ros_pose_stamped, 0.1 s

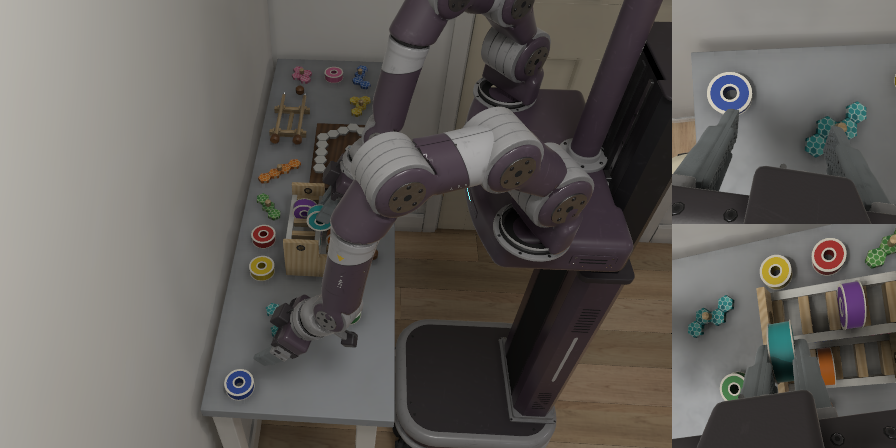R 425 40 177, 47 9 -88, 3 -100 -9, 20. L 505 295 104, 56 -20 -81, -28 -96 4, 78. Base. Camera 351 891 1106, 4 -66 -75, -100 -6 0
right_pose: {position: {x: 0.4245, y: 0.0396, z: 0.1775}, orientation: {x: -0.968, y: -0.006, z: -0.245, w: 0.047}}
right_gripper: {position: 0.0197}
left_pose: {position: {x: 0.5049, y: 0.2952, z: 0.1038}, orientation: {x: 0.942, y: -0.129, z: 0.304, w: 0.064}}
left_gripper: {position: 0.0777}
base: {forward: 0.0000, left: 0.0000, turn_left: 0.000}

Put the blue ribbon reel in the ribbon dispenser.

right_pose: {position: {x: 0.4269, y: 0.0402, z: 0.1745}, orientation: {x: -0.968, y: 0.004, z: -0.252, w: -0.001}}
right_gripper: {position: 0.0000}
left_pose: {position: {x: 0.5266, y: 0.3313, z: 0.0857}, orientation: {x: 0.959, y: -0.063, z: 0.274, w: 0.027}}
base: {forward: 0.0001, left: -0.0001, turn_left: 0.000}
